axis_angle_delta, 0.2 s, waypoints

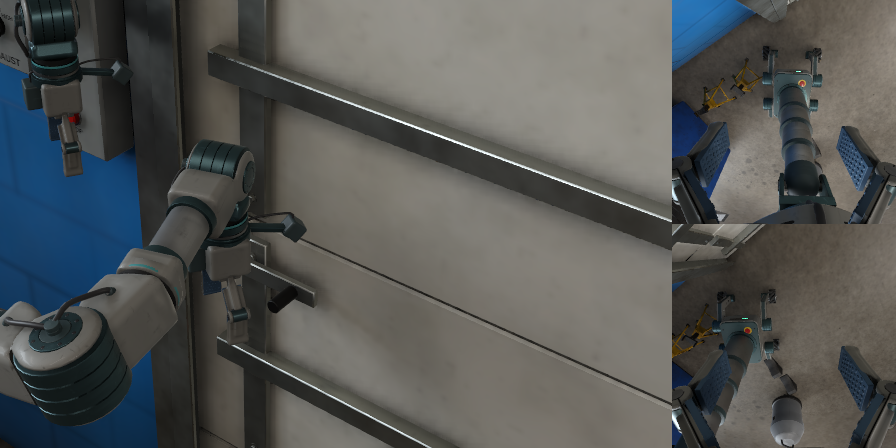R 431 -295 1142, 0 0 -100, 0 -100 0, 96. L 308 63 1202, 0 0 -100, 0 -100 0, 96. Camera 105 -1369 2052, 34 76 -56, 92 -38 4

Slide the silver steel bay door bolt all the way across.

right position: 0.3 0.7 -0.7; rotation: 0.24 -0.84 0.49 3.0
left position: 0.0 0.0 0.0; rotation: -0.82 -0.54 -0.20 0.1
